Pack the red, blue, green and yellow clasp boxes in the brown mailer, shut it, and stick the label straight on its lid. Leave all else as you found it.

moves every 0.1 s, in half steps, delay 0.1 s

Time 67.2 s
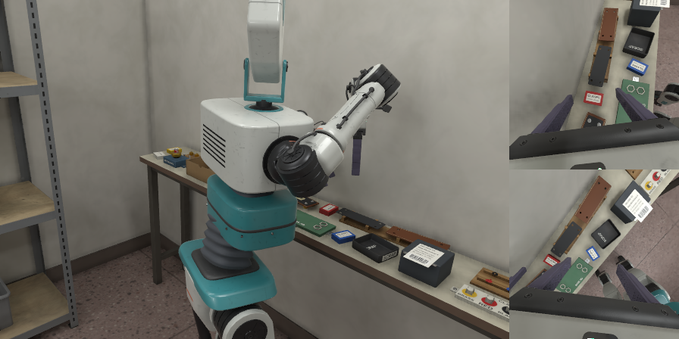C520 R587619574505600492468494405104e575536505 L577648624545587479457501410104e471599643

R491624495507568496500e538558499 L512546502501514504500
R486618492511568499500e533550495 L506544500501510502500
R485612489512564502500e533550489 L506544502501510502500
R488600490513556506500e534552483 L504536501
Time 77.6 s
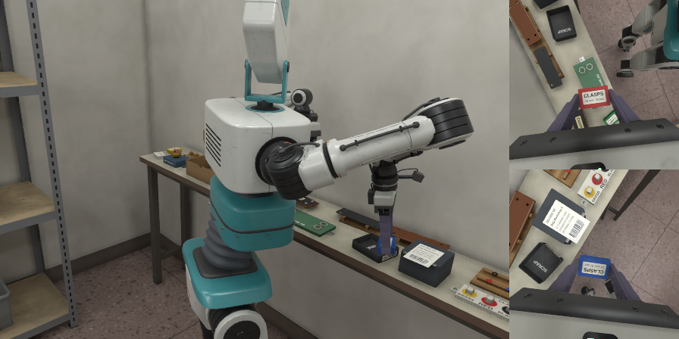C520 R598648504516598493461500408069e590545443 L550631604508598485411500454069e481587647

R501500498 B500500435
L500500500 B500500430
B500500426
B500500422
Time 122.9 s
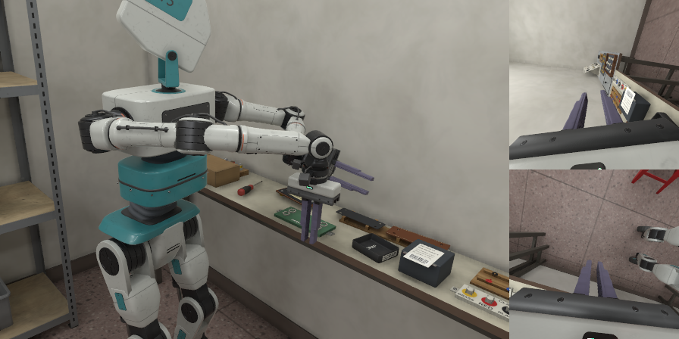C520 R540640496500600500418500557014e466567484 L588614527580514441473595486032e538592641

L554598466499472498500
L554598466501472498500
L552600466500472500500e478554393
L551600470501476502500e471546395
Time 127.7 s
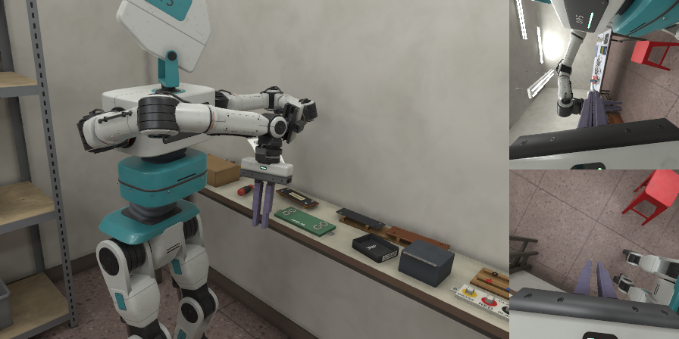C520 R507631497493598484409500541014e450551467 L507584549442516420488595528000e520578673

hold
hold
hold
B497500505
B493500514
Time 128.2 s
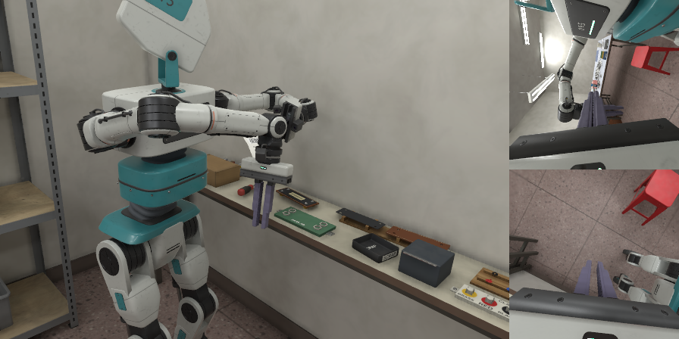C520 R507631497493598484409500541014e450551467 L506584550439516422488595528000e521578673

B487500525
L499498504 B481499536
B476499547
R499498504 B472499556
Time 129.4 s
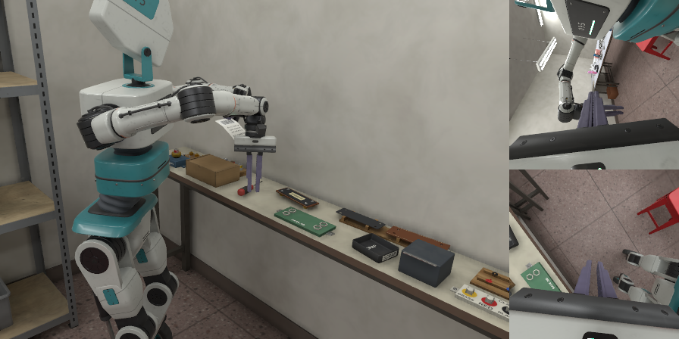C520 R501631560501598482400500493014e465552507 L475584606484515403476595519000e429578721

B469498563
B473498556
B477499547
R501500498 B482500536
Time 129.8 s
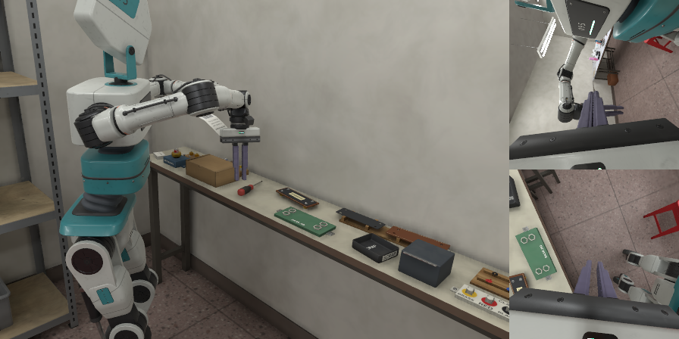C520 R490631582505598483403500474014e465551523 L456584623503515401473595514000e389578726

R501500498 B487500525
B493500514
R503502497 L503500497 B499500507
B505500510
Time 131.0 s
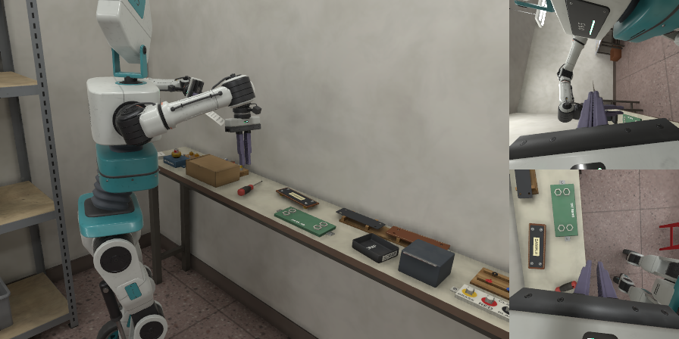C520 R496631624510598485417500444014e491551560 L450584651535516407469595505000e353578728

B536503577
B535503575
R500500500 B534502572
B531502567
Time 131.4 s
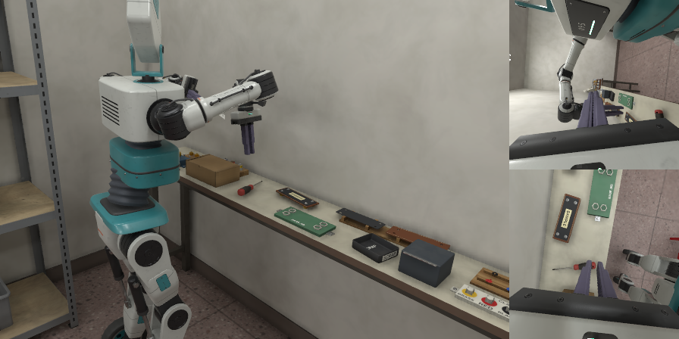C520 R499631657513598488432500427014e509551594 L448584673555516418469595497000e336578725

B528501560
B524501551
R501500498 B519501541
L501500498 B514501530
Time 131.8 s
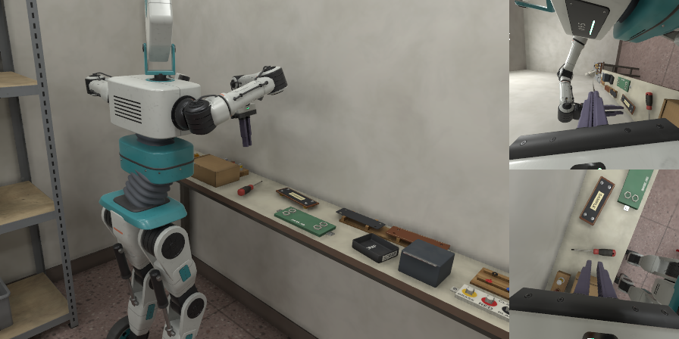C520 R496631684515598490447500415014e517552623 L443584690569516430470595492000e323578720

B508500518
R501498498
R501498496 L503500497
hold
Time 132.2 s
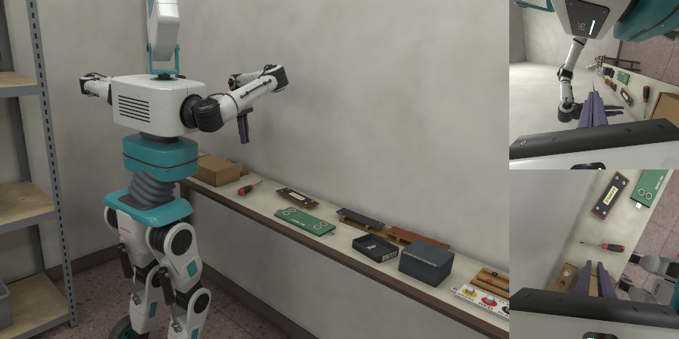C520 R494631692515598491452500412014e519552633 L441584695574516434471595490000e319578718

L500500500
hold
hold
L499502498500502500500
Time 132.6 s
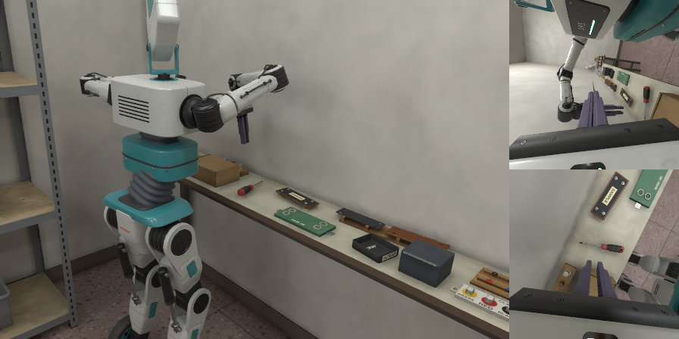C520 R494631691515598492452500412014e519551632 L441584694573516434471595490000e319578718

L493516488496510501500
R497502503 L484534476491520502500
R483506516502504501500 L475562465487524502500
R465512533504508501500 L470590462484518504500
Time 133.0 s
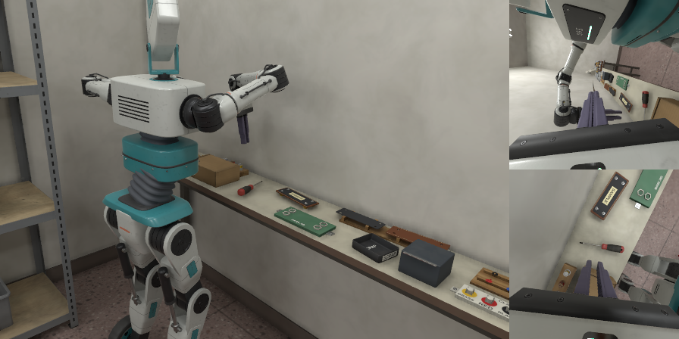C520 R494631692515598492452500412014e519551632 L439587692568514428469595489000e321579719

R437520556507512504500 L470606474488502505500
R414526576510518509500 L478610491492484506500
R404530584511524512500 L490612512496468505500
R404528582510526514500 L503614530501458504500
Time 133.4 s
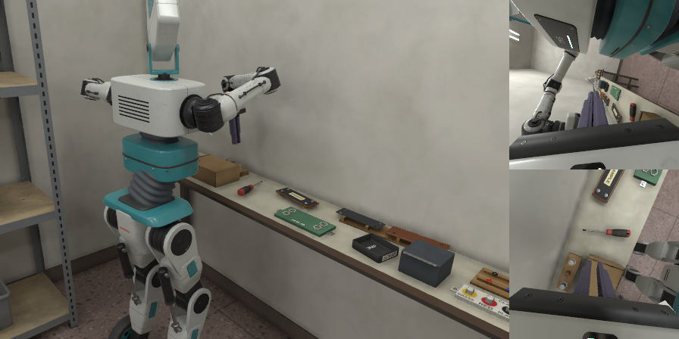C520 R481635703511599495444502417014e511556642 L434609686566508426467592481000e319583717

R424520565508522515500 L522608551505450504500
R449514545507518512500 L538598566510446503500
R477506522 L551580572518450501500
R494504506 L554564569525458501500
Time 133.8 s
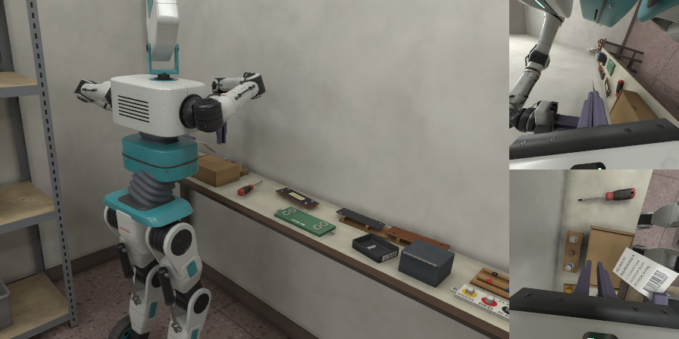C520 R465640717501600499431500428014e499562652 L438632696588511454474592472000e316585714

R500514500502500501500 L535564542519476499500
R499530498 L510568514509492498500e524536511
R495544496 L498556501506498495500
R495550494 L495540496508500494500
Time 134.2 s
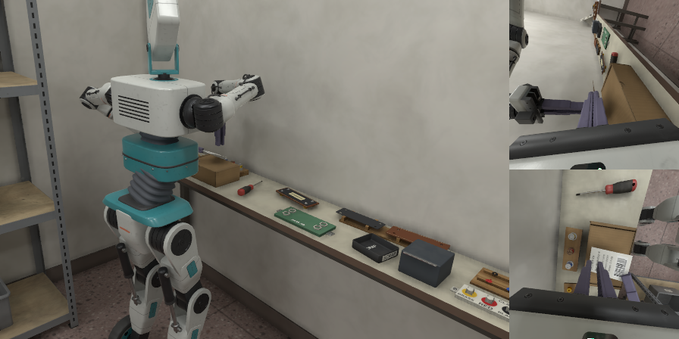C520 R463643718500600500430500429014e498564652 L445647705595515473479595478000e321593717

R495546494 L494534492508500494500
R497536497 L496528493506500494500
R498522499 L497516497
hold
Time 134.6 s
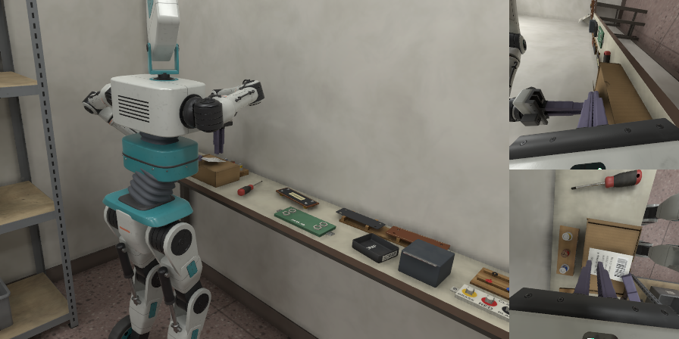C520 R462653717500600500430500429014e499569653 L444655704596512474484597483000e323598717

L500500500
hold
R500500500
R498512501
R496524501
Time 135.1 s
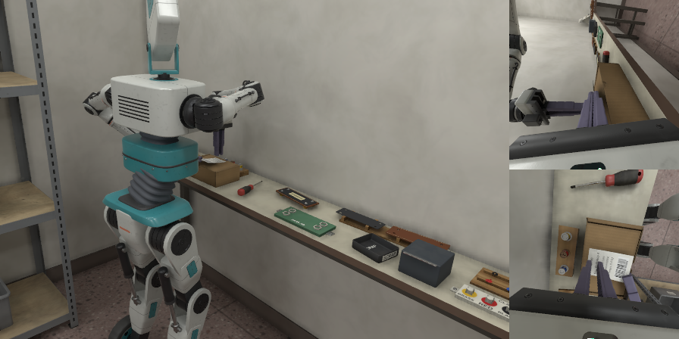C520 R462654717500600500430500429014e498570653 L444656704596511474484597484000e323599717

R496530501
R498530501
R500526500
R500520500 L500500500500500500514
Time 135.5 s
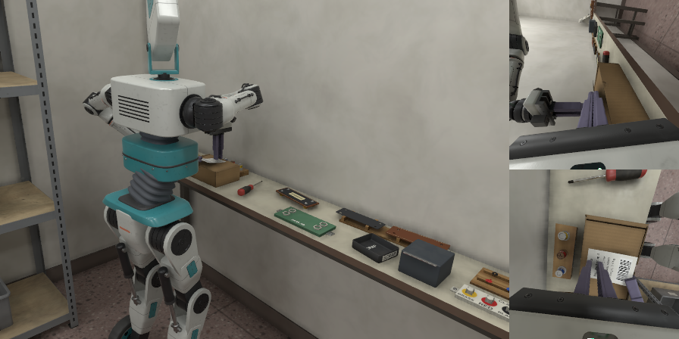C520 R462659717500600500430500429014e497573654 L444656704596511474484597484000e323599717

R500512500 L500498500
L500494500
L500492500
L498492499
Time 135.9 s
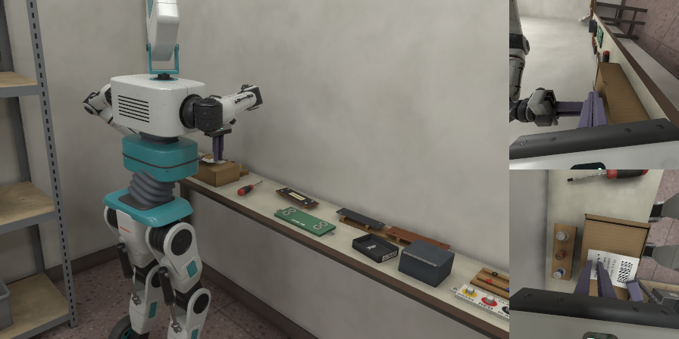C520 R462661717501600500430501429014e497574654 L444655704596512474484597484003e323598717

L487494488
L474490475
L466474469
R500510500 L459458475500500500517
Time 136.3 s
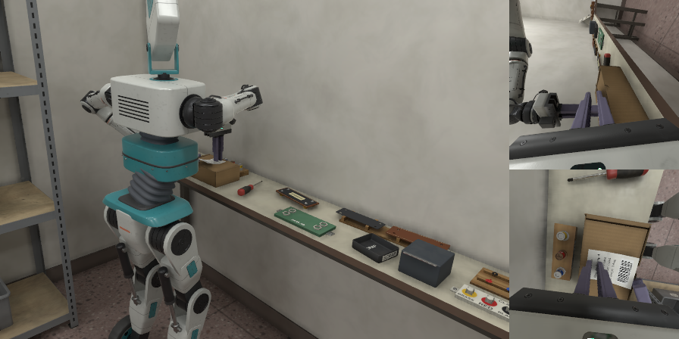C520 R462661717501600500430501429014e497574654 L441653701596512474484597484014e320596715

R497500497 L447456511
R492490491 L437464548501500498526
R478486477 L444474554
R468490467e506478495 L458480542
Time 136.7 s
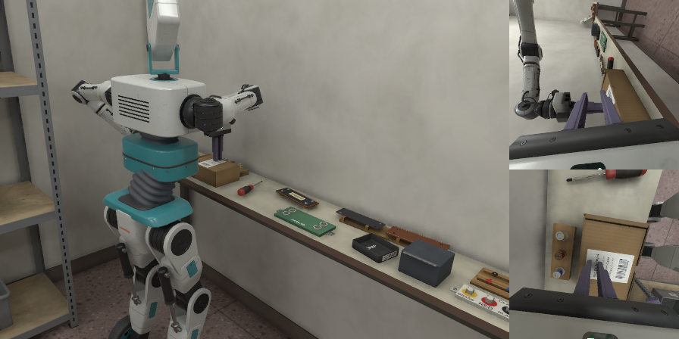C520 R461660716500600500430500429014e498573654 L430645703596512475484597484040e313584711

R471502470 L477490522
R482510482
R492514491 L500500500
R499516498
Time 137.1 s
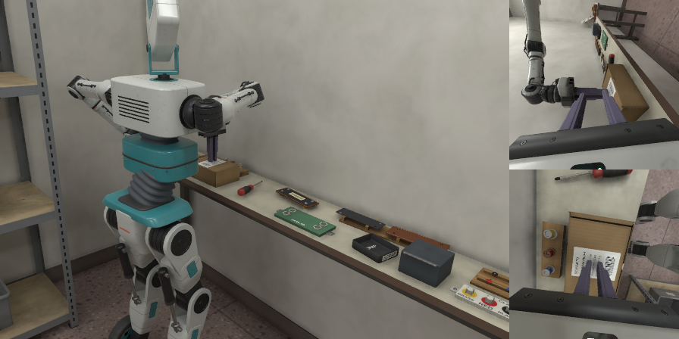C520 R455660710500600500430501429014e498570653 L424642709596511474484597484040e311580709

R500512500
hold
hold
R500506500
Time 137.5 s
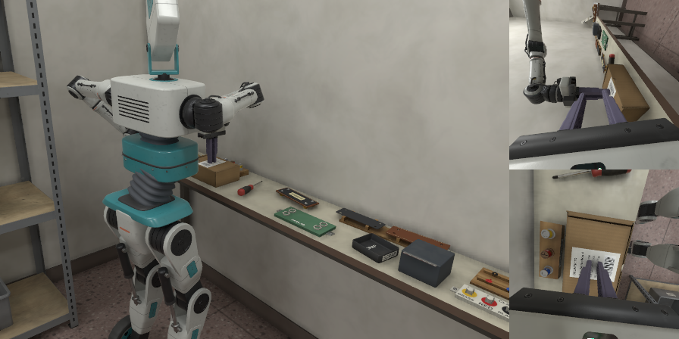C520 R455661710501600500430501429014e498571653 L424642708596511474485598484040e311580709

R497496497
R490486491
R477484478
R470492468
R473502471
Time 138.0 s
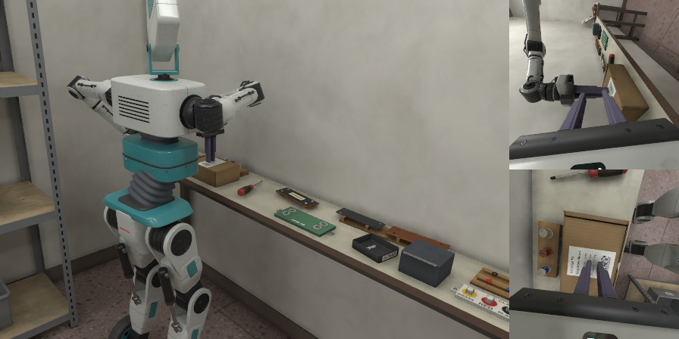C520 R453659708500600500430500429014e499569653 L424642708596511474484597484040e311580709

R482510482
R492516493
R497518497
hold
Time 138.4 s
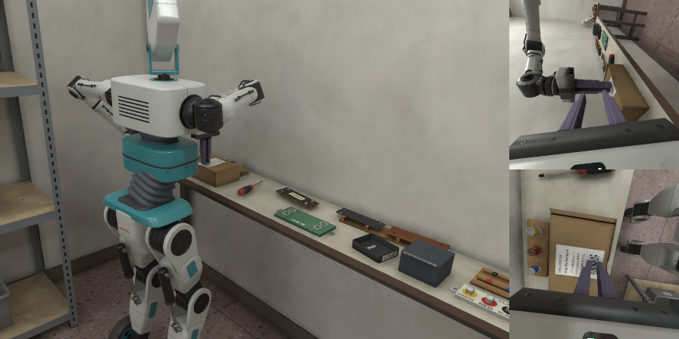C520 R448661703500600500430500429014e498569653 L424642708596511474485597484040e311580709

R500506500
hold
R500504500
R502488501
R504468501499500502507
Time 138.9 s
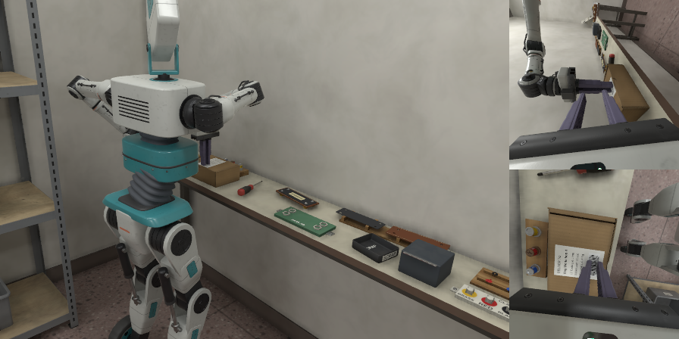C520 R448661703500600500430500429014e498569653 L424642708596511474484597484040e311580709

R509438498
R515418492500500500520
R523410486
R526412483498500499516
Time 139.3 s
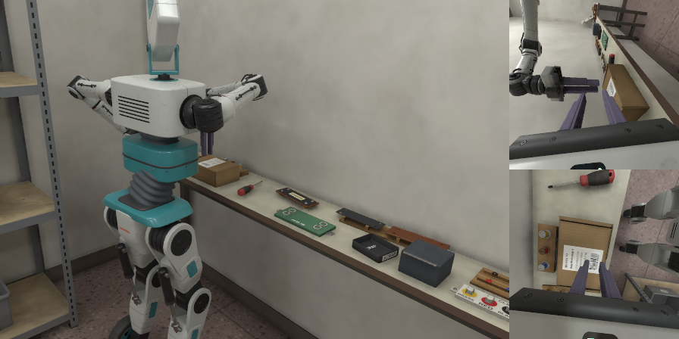C520 R451647702500600500430500429034e501563651 L424642708596511474485597484040e311580709

R524430484
R516454490
R507478496500500500500
hold
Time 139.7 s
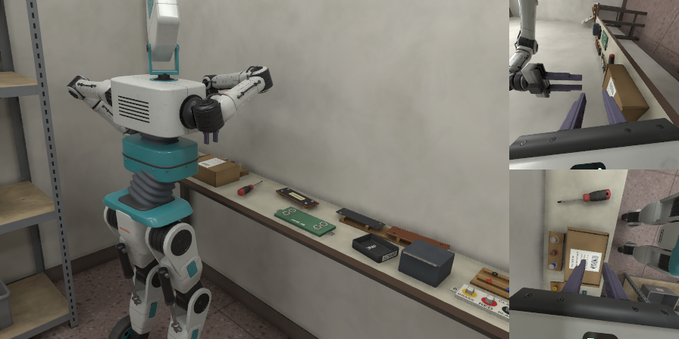C520 R455634700500600500430500429040e506555646 L424642708596511474485597484040e311580709

hold
hold
hold
hold
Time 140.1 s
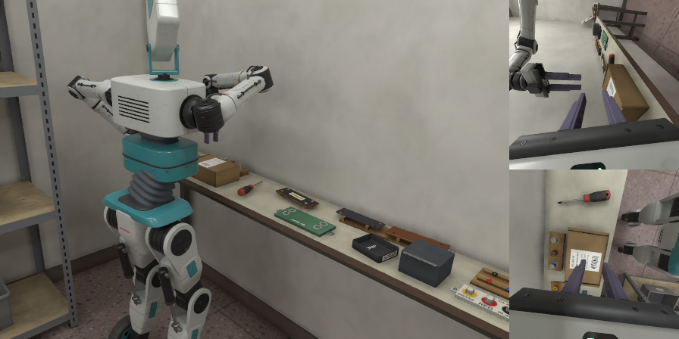C520 R455633700500600500430500429040e506554645 L424642708596511474485597484040e311580709

hold
hold
hold
hold
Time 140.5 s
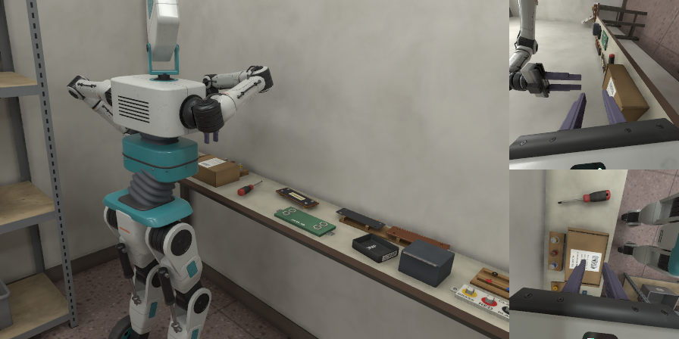C520 R455634700500600500430500429040e506554645 L424642708596511474484597484040e311580709

done
